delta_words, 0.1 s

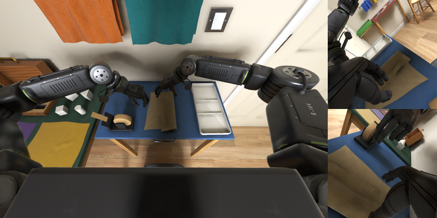R 14 458 371, 3 100 0, -100 3 3, 81, tips 13 -11 103, 20 89 104, 6 90 105, -8 34 55, -17 33 50. L -106 420 286, 5 100 0, -100 5 1, 18, tips 13 -23 104, 20 -54 105, 5 -53 105, -8 -34 55, -18 -33 50. Base. Head 0 58. Camera 1336, 0 85 53, 100 0 0

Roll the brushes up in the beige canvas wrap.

R right 8 down 6 near 11 tipleft 1t500500500i500500500m500500500l500500500 L right 6 down 12 away 12 tipright 2 close 5t500498500i500502500m500503500r500500499l500500500 B500500500
